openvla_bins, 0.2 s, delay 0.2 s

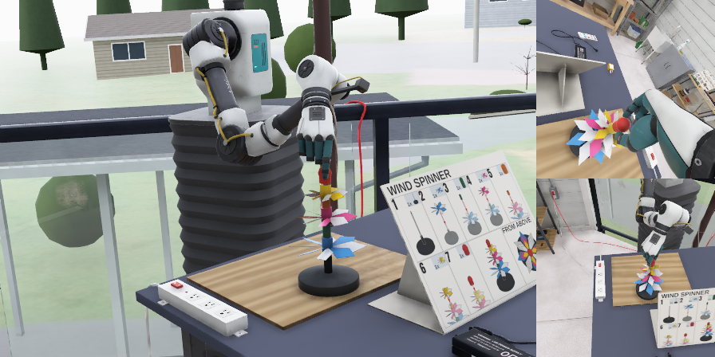R 121 -16 1405, 5 97 24, -9 24 -97, 16, tips 14 24 124, 15 68 125, 7 43 66, -10 41 58, -22 41 53. Base. Camera 595, -6 -97 -24

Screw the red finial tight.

127 128 128 123 51 109 43 128 128 128 128 128 128 128 128 128 128 128 128 128 128 128 128 128 128
